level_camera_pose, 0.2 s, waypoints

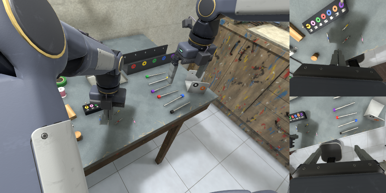R 185 323 423, 0 100 0, 92 0 39, 110. L -67 482 348, 0 99 -10, 100 0 -2, 2. Camera 554, 10 72 69, 99 -14 0
R546581356500600500592500539110 L483621337500599490600500498002

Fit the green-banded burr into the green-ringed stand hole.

L479619341500600506600500498000
